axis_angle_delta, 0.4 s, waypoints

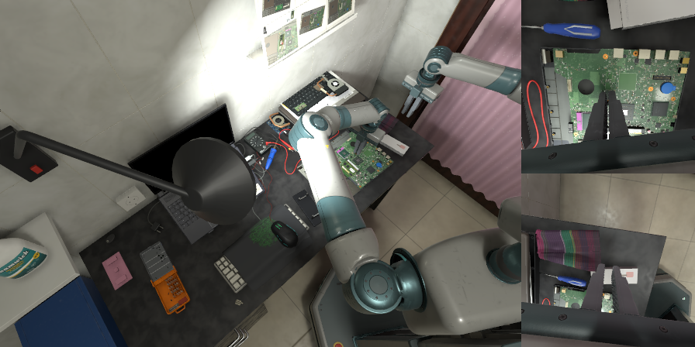R 699 -220 147, 0 0 -100, -88 -48 0, 13. L 636 -21 23, 0 0 -100, -79 -61 0, 4. Base. Camera 24 460 1131, 47 -4 -88, -19 -98 -5

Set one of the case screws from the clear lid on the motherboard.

right position: 0.0 0.0 0.0
left position: 0.0 0.0 -0.3; gripper: 0.4
base: 0.0 0.0 0.0
